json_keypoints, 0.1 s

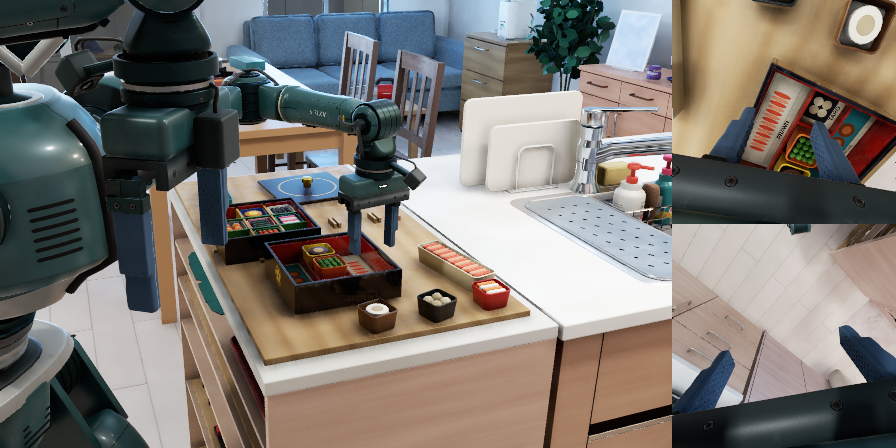R 391 -273 360, 0 0 -100, 0 100 0, 110. L 401 391 103, -1 0 -100, -69 -73 1, 58. Base. Camera 633 -742 590, -23 90 -37, 97 25 0
{"right": {"points": [391.2, -273.2, 479.5, 391.4, -338.3, 359.6, 391.4, -208.3, 359.5]}, "left": {"points": [402.2, 391.7, 222.8, 374.1, 362.9, 103.1, 428.0, 419.9, 102.5]}, "base": [0.0, 0.0, 0.000]}

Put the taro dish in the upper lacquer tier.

{"right": {"points": [391.4, -273.5, 479.4, 391.5, -338.4, 359.4, 391.5, -208.4, 359.5]}, "left": {"points": [460.3, 361.6, 220.8, 434.6, 332.0, 100.8, 485.5, 391.7, 100.8]}}
